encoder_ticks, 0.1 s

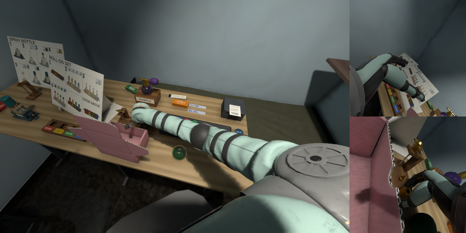R joints 49 8 -40 53 30 -63 57, 596 -42 22, 0 1 -100, 99 11 0, 39, tips 13 14 105, 18 65 105, 3 65 105. L joints -10 46 22 137 53 -42 106, 425 330 381, 67 -73 -14, -75 -66 -11, 81, tips 13 10 103, 20 -89 104, 5 -89 105. Torso joints 327. Base. Head -24 48. Camera 89 -31 652, 57 -27 -77, -41 -91 2
2602,2139,1593,2650,2388,1336,2700,39,13,14,105,18,65,105,3,65,105,1932,2569,2294,3605,2651,1568,3258,81,13,10,103,20,-89,104,5,-89,105,327,0,0,2048,1774,2594

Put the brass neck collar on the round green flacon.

2603,2139,1593,2650,2388,1336,2700,28,13,20,105,18,60,105,3,61,105,1932,2569,2294,3605,2651,1568,3258,81,13,10,103,20,-89,104,5,-89,105,327,0,0,2048,1775,2593
